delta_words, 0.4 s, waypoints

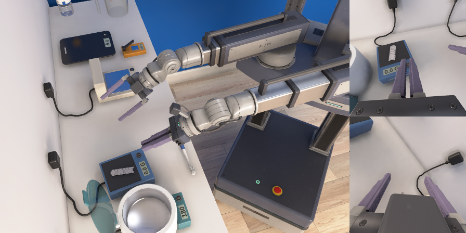R -207 801 673, -78 54 -31, -62 -57 54, 80. L -90 793 517, -85 51 -13, -15 -1 99, 6. Camera 1681, 0 78 62, 100 1 0

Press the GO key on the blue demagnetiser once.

R right 0 tipaway 0 L right 54 up 22 away 8 tipnear 1 tipleft 6 open 58
